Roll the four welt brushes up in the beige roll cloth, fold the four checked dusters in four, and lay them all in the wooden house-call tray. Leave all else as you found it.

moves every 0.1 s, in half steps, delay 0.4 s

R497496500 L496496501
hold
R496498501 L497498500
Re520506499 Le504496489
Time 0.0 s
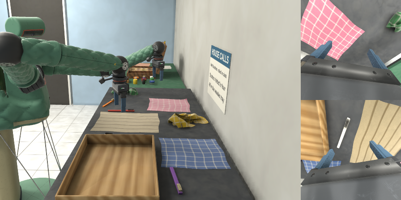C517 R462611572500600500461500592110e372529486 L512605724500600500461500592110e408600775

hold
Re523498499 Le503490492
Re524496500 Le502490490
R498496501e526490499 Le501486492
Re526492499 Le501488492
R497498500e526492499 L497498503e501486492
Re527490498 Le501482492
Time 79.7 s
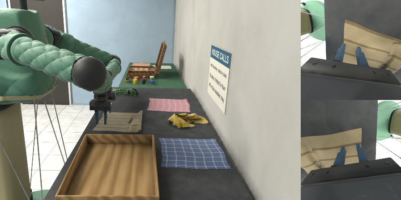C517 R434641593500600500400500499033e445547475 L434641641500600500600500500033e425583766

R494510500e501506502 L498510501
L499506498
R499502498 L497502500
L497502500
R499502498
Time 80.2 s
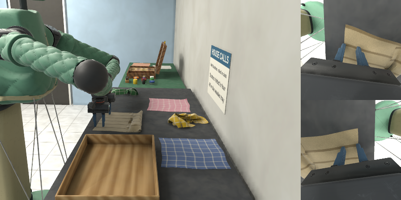C517 R431646594500600500400500499033e446550477 L432646643500600500600500500033e423585768

hold
hold
R500502500500500500494 L500502500501500502494
R502502499502500499490 L502502499501500502490
R503502497 L503502500
R503502497500502500490 L503502500502500499492
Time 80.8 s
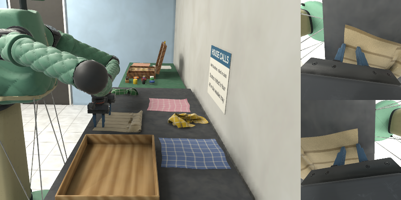C517 R431646594500600500400500499033e446550477 L432646643500600500600500500033e423585768

R503502500500502500494 L503502500
R503502500499500498492 L503502500500500500496
R503502500 L503502500
R503502500500500500497 L503502500500500500496
R503502497 L503502500
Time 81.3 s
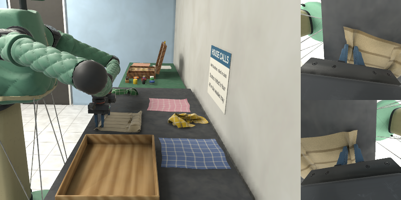C517 R432646594500600500400500500017e446550477 L433646643500600501600500500017e424585767

R503502497500500500497 L503502500500500500497
R504502499 L502502499
L503502500500500497495
R503502500 L503502500
R502502499 L503502500500500500500
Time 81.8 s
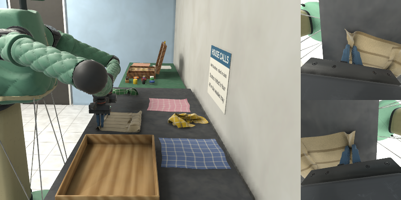C517 R433646594500600500400500500007e446550477 L434646643499600500600501500003e424584767

R502502499
hold
hold
hold
hold
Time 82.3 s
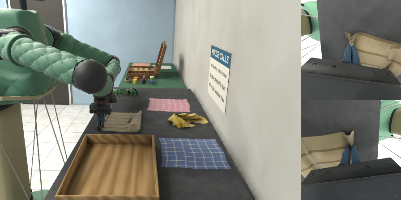C517 R433646594500600500400500500007e446549477 L435646643500600500600500500002e424584767

R502494499 L503494500
R507484499 L507482499
R513472499500500500500 L511470498501500502500
R517462498500500503500 L514462498500500503500
R520458499501500504500 L520458499500500503500
R524456500500500506500e502468499 L524458500501500504500
R528456499e503462497 L528456499500500506500
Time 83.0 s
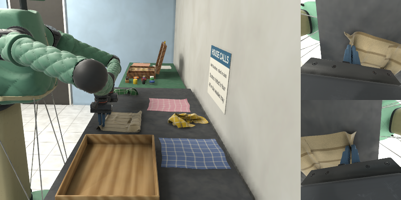C517 R435643594500600500400500500007e446548476 L437643643499600500600501500002e425583767

R533458498500500506500 L531458499500500506500
R537458497500500506490 L536458498500500506500
R543456497501500507500 L540456497501500507500e524472487
R551456498499500508500 L548456498502500509500e526470488
R557458498501500510500 L556456497501500510500
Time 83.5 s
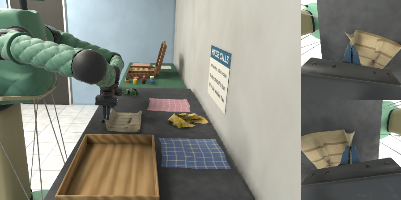C517 R443633594495600500400495500005e446539475 L444633643495600500600505500002e428577767

R562464499501500510500 L558466497499500511500
R561474497499500511500 L557476498499500511500
R561484497499500511500 L558484497501500510500
R560492498501500510500e514502517 L558490497501500510500
R561494497499500511500e517504522 L557494495499500511500
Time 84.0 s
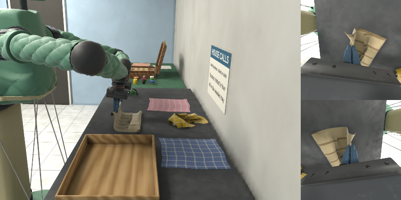C517 R457622594487599500401487500002e445532474 L458623642487599500599513500002e434571764

R561494497499500511500e519506525 L558494497499500511500
R558498497499500511500e519514528 L556498497499500511500
R558496497501500513500e521510530 L557496498501500513500
R557504498501500513500 L554502498501500513500
R556512497501500513500 L551512498501500513500
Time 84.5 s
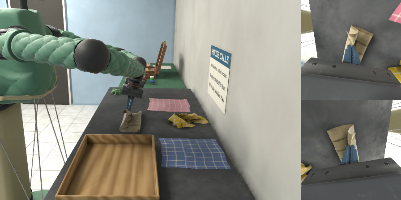C517 R473620593476597500403476500002e448532478 L474620641476597500597524500002e439569758

R553524497499500511500 L548524498501500513500
R551532498499500511500 L547532496501500513500
R546536498499500511500 L544536499501500510500
R540536497499500511500e524536546 L538536498501500510500
R531534499499500508500e522530544 L531532499499500508500
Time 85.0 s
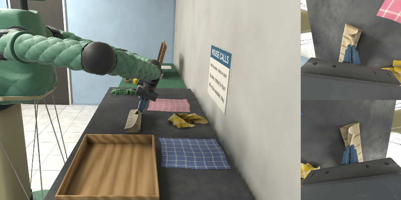C517 R489623592465594500406465500002e452535484 L488623641464593500593536500002e445570750

R528530499501500507500e520532541 L526530499501500507500
R526530499501500507500e517534538 L521532500501500507500
R524530497500500506500e516534537 L523530499500500506500
R520530499500500506500e516532539 L520530499500500506500e514512467
R517526501500500506500 L516526500500500506500
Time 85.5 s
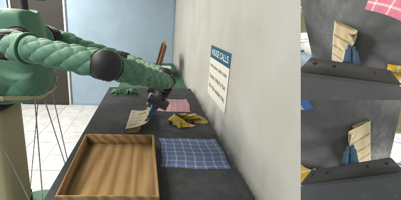C517 R500633592456590500410456500002e456542492 L498633640455589500589545500002e448574743

R513518499 L511518501
R506514500500500503500 L506514500500500503500
R502504499 L502502499
hold
hold
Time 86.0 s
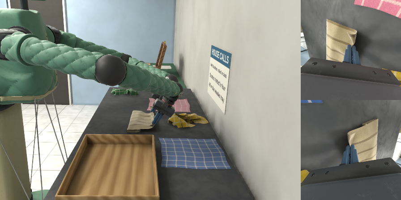C517 R505641592451587500413451500002e459548498 L504641640450587500587550500002e450577738

hold
L500498500
hold
hold
hold
hold
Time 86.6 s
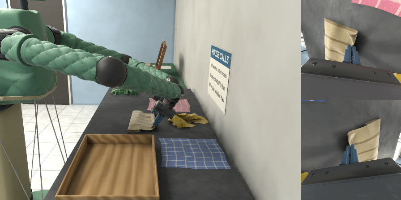C517 R506642592450587500413450500002e459548498 L504642640450587500587550500002e450577737

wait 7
R498498501500500500514 L497496500500500500514
R498498501500500500507 L497498500500500500507
hold
hold
hold
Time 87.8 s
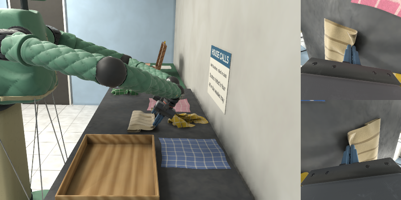C517 R506642592450587500413450500010e459549498 L504642640450587500587550500004e450577737

hold
R499498498500500500507 L498496501500500500507
L500496500
R500498500500500500509 L500498500500500500514
L500498500
R503496500499500498504 L503498500502500499504
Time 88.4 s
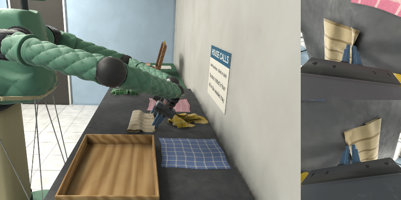C517 R506642592450587500413450500013e459549498 L504642640450586500586550500008e450578737

R506494500500500497500 L504494499500500497500
R508492501500500494504 L507492499500500494504
R510488499499500493500 L513486499501500492500
R511482501499500490504 L514482498499500490504
R511480504501500489500 L511482498499500490500
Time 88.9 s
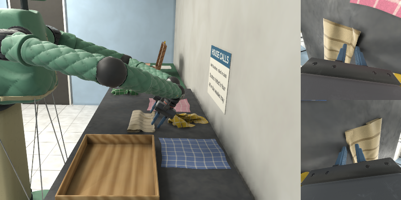C517 R507642592451587500413451500026e459549499 L505642640450587500587550500026e451577736

R508480503501500486507 L509482498499500487508
R498480504501500486500 L502480496498498486500
R490478504502502485508e498488491 L490476495497498484508
R478474506505502485500e494486484 L479476494497498484500e493494517
R471472506507502483508 L472474495494498484508
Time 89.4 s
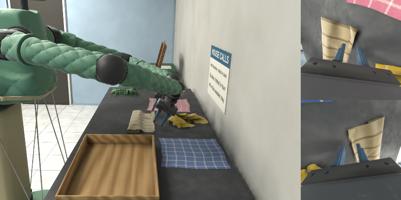C517 R510638592458591500409458500041e459545497 L509638640458591500591542500042e451575737

R464474510508502482500 L467472492493498482500
R460478509508502482508 L461478492491498481507
R458482510510502484500 L460482490490498482500
R458486510510502484505 L461488492491498484506
R457496511508502485500e486504478 L460494490493498485500
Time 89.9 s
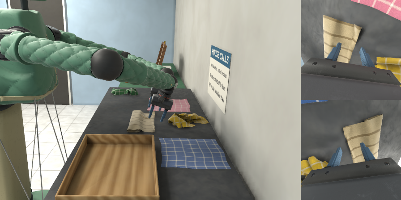C517 R505633594473596505404473500057e455540489 L504633638472596495596528500058e447573745

R455500510508502485506e488504484 L457500490493498485506
R450504512508502485500e485508476 L450504488490500485500
R445506513509500486506e486516481 L447506488490500485506
R445508513509500486500e486516481 L448508489491500487500
R453506509508500488506 L454506490492500488505
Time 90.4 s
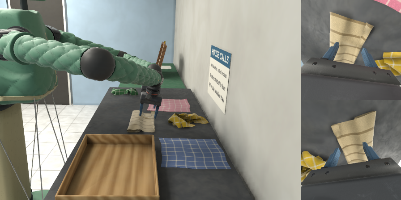C517 R494630597487598512401487500076e450538480 L494630636487598488599513501077e441574754

R461508507508500491500 L462508490495500491500
R471506506505500493500 L472506492495500494500
R484502503 L486500496
hold
L497498500
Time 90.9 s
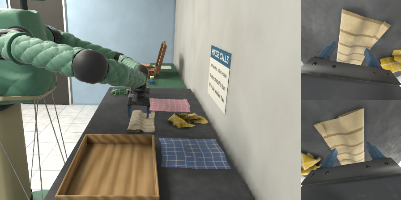C517 R482633599499598520400499499088e445541474 L482633633499598481600501500087e434578760

hold
hold
hold
R497504500 L497504500
R496510501 L497510500
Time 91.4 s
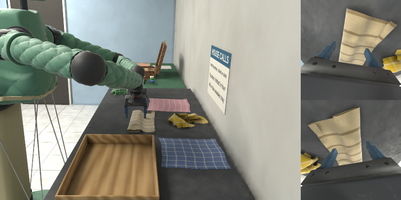C517 R480633600500598520400500500088e445541474 L480633633500598479600500500087e433578761

R496518501 L497518500
R496522501 L497522500
R496526501 L497526500
R497526503502500499500 L499526498500498497500
R496526501e505516509 L499526498
R496524501 L497522500e502508493
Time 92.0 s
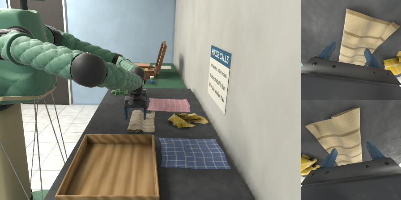C517 R480637600500598520400500500088e445544474 L480637633499598479600501500087e432580761

R496518501 L497518500
R496512501 L497512500
R497504500 L497506500
hold
hold
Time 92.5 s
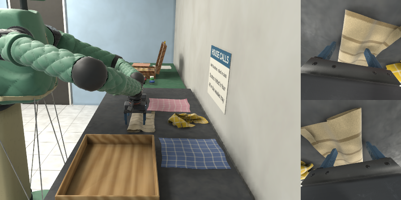C517 R479644600500598521400500500088e445547475 L480644633501598479600499501087e432582760

hold
hold
R497498500500500500497 L497496500500500500497
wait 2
R498496501500500500497 L499498498500500500497
hold
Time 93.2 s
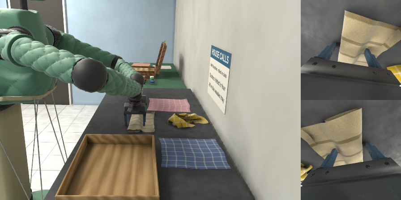C517 R479645600500598521400500500088e445547475 L480645633501598479600499501087e431583760

hold
R497498500500500500497 L498498501500500500497
hold
R497498500500500500497 L497496500500500500497
hold
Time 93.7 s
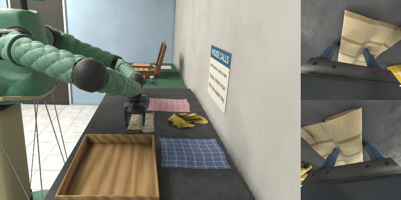C517 R479645601500598521400500500082e445547475 L480645632500598479600500501082e432583760

R499496498500500500497 L497498500500500500497
hold
R497498500500500500497 L500498500500500500497
R498498501
R498498501500500500497 L497496500500500500497
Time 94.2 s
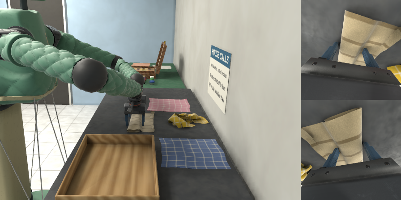C517 R479645600500598521400500500073e445547475 L480645632500598479600500501072e431583760

hold
R497498500500500500497
hold
hold
hold
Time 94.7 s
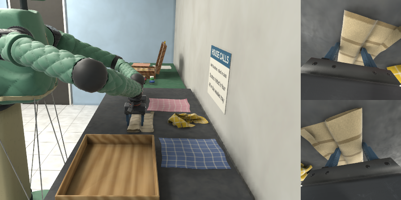C517 R479645600500598521400500500067e445547475 L480645633500598479600500501067e431583760

hold
hold
R497496500499500498505
hold
hold
R497498500500500500497
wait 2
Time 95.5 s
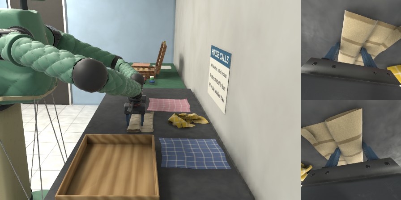C517 R479645600500598521400500500069e445547475 L480645633500598479600500501067e431583760

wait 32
R500498500500500500497 L499498498500500500497
hold
hold
L498498501500500500497
R497496500502500499497
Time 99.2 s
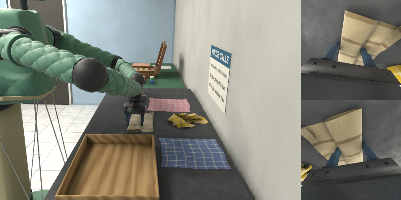C517 R479645600500598521400500500066e445547475 L480645632500598479600500501067e431583760

L497496500500500500497
R497498500500500500497
hold
hold
R497496500500500500497 L498498501500500497497
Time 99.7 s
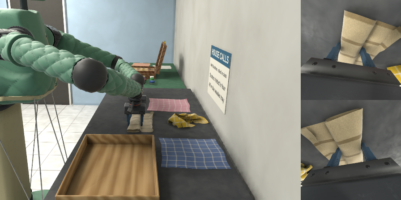C517 R479645600500598521400500500061e445547475 L480645633500598479600500501058e431583760

hold
R497498500500500500497 L497498500500500500497
hold
hold
R498496501500500500497 L499498498500500500497
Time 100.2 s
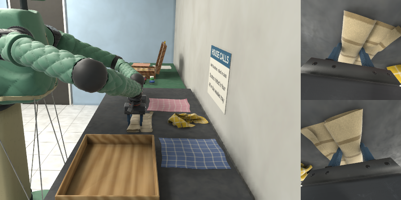C517 R479645600500598521400500500055e445547475 L480645633501598479600499501055e431583760

hold
R497498500500500500497 L497496500500500500497
R497498500
R497498500500500500497 L498498501500500500497
hold
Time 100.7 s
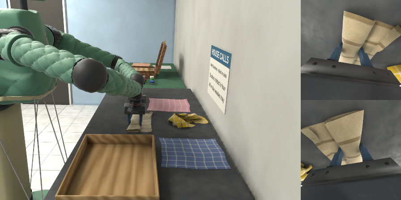C517 R479645601500598521400500500049e445547475 L480645632500598479600500501050e431583760

hold
hold
hold
hold
hold
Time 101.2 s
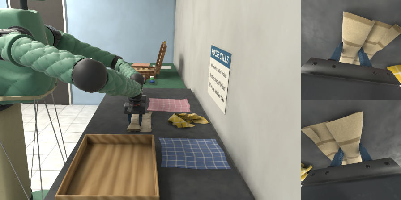C517 R479645600500598521400500500046e445548475 L480645633500598479600500500047e431583760

hold
hold
hold
hold
hold
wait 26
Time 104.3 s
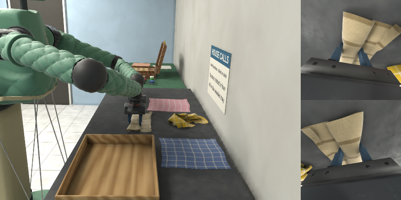C517 R479645600500598521400500500046e445548475 L480645633500598479600500500046e431583760

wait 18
R497490500500500497500 L497492500500500497500
R497484500500500494500 L497484500500500494500
R497478500499500493500 L497476500500498494500
R497474500501500492500 L497474500501498492500
R494470500501500489500 L496472498499500490500
R493470498501500489500 L494470500501500489500
R493470501501500489500 L494468500499500487500
R492470499499500487500e501486502 L492470499499500487500
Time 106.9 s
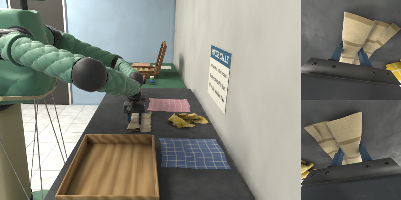C517 R479642600504598521400504500046e445546474 L480642633504598479600496501046e431582761

R489470499499500487500 L489472499499500487497
R484470500501500486500 L484470500501500486500
R477470501500500484500 L479468500500500484500
R470468499498498483500 L470468499500500484500
R465468499500498482500 L465470499501500483500e495492510
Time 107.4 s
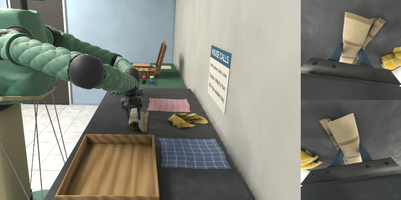C517 R478635600514597521401514500046e443542472 L478635632514597479599486501046e430579764

R463472500500500482500 L465472499500500482500
R466478500500500482500 L467478499500498482500
R469486501501500483500 L470486499501498483500
R472494501501500483500 L473494500501500483500
R474500501500500484500 L476498500500500484500
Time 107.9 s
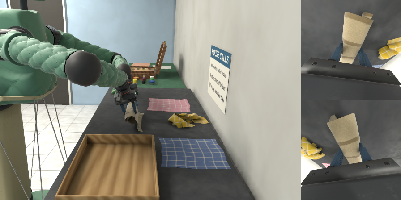C517 R472627600528594521404529500046e441541469 L472627632528594479596471500046e428577767

R474504501500498484500 L476504500500500484500
R477504501500498484500e500516500 L477506498500500484500
R482508500500500484500e501518502 L483508499500500484500
R487510501500500484500 L489510499498500483500
R497514500501500483497 L499514498500500482500
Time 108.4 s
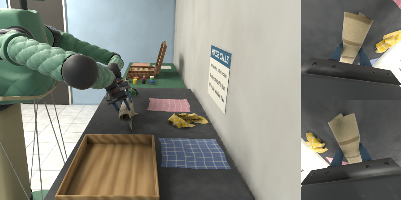C517 R465625600542588521410543500046e439545468 L465625633542588480590457501046e425580768

R506518500500500482500 L507518499500500482500
R513522499499500480500 L513520499500500482500
R517526501500500479500 L516524500501500480500
R517524501500500482500 L518522500500500482500
R518520500500498484500 L518520500500500484500
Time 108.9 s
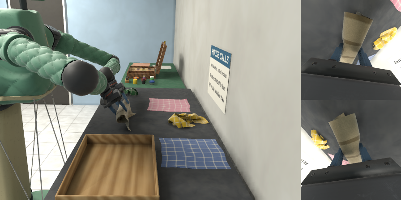C517 R462629600555581521417556500046e439551468 L463629632555581480583444500046e422585768

R518514500499498487500 L518514500499498487500e499508496
R521512500501500489500 L520512499499498487500
R521508500501500489500e504506507 L523508499501500489500
R521508500499500490500 L524508500501500492500
R524506500499500490500 L525506502501500492500
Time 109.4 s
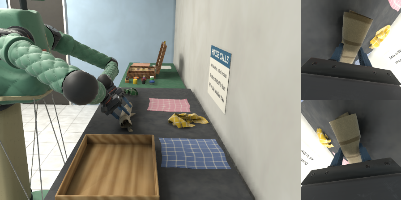C517 R467635600566572521427568500045e438559469 L468635632566572480573432500046e419590768

R524508500499500493500 L524506500501500492500
R523504499499500493500 L521504500499500493500
R521502500500500494500 L520502501498498494500
R516500500500498494500 L514500501499498496500
R508500501 L510500499
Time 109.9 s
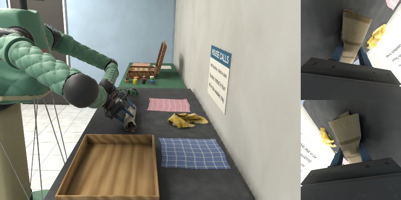C517 R473638600573566521433574500045e439561471 L474638632573566480567426500045e419591767

hold
R500498500
hold
hold
hold
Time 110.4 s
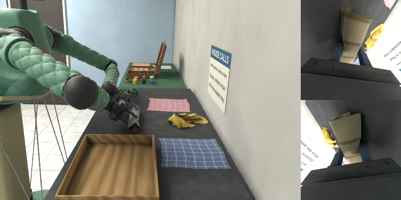C517 R478639601575563521436577500045e439562471 L479639632575563480564424500045e419592767

hold
hold
hold
hold
hold
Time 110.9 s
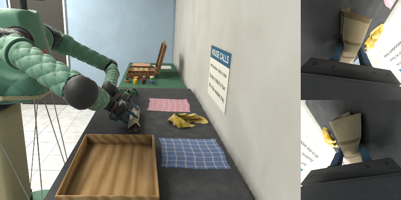C517 R478639600575563521436577500045e439562471 L479639632575563480564424501045e419592767

hold
hold
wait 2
L498496501502500499497
hold
hold
